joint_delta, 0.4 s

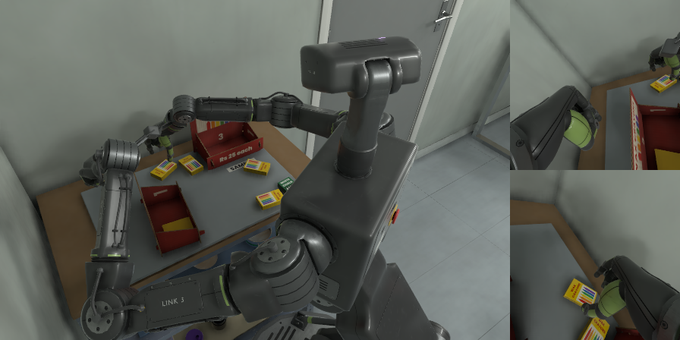R joints 71 22 -67 69 45 -67 44, 665 -108 90, 0 6 -100, 100 4 1, 39, tips 15 10 124, 15 84 125, 6 44 74, -10 41 66, -22 39 59. L joints 64 36 -43 108 45 -91 47, 558 151 227, 13 -13 -98, -99 5 -14, 0, tips 21 -44 80, 17 -47 124, 6 -44 74, -10 -40 66, -22 -38 60. Torso joints 405. Base. Camera -108 555 902, 39 -63 -67, -85 -53 0

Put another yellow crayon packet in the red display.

R478495497480486529498499i500500500m500500499r500500499l500500499 L500500500499500500500500t500500500i500499501m500500500r500501501l500500500 B500500500
